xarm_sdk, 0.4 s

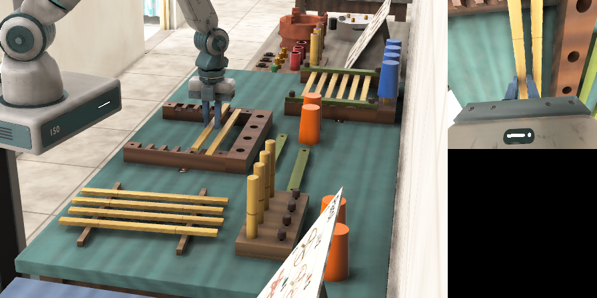R 416 263 834, 0 0 -100, 98 21 0, 17. Base. Camera 1252 -1343 1542, -41 82 -40, 89 45 0
arm.set_servo_cartesian([415.6, 262.8, 833.8, 179.8, 0.2, 102.4])
arm.set_gripper_position(131)
base.move(0.0, 0.0, 0.0)

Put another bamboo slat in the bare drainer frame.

arm.set_servo_cartesian([414.9, 261.9, 825.3, 179.8, 0.2, 102.5])
arm.set_gripper_position(0)
base.move(-0.1, 0.0, 0.0)
